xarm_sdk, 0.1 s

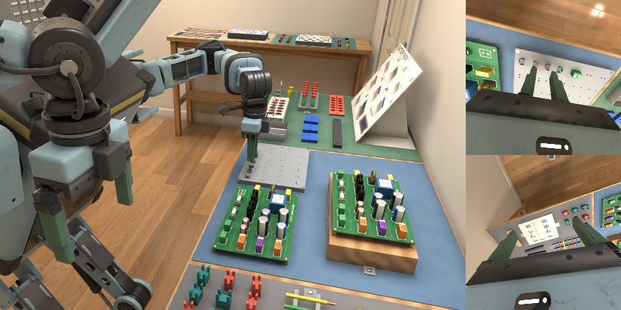R 380 -282 1118, 0 0 -100, 0 100 0, 110. L 405 336 913, 0 0 -100, -11 99 0, 27. Base. Camera 664 -590 1423, -29 83 -47, 94 33 2
right.set_servo_cartesian([379.8, -282.1, 1118.3, 179.9, 0.1, 180.0])
right.set_gripper_position(850)
left.set_servo_cartesian([405.2, 336.3, 913.1, -179.9, -0.1, -173.7])
left.set_gripper_position(208)
base.move(0.0, 0.0, 0.0)

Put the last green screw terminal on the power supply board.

right.set_servo_cartesian([380.0, -282.2, 1118.2, 180.0, 0.1, 180.0])
left.set_servo_cartesian([399.6, 383.7, 912.1, -180.2, -0.1, -173.6])
base.move(-0.1, 0.1, 0.0)
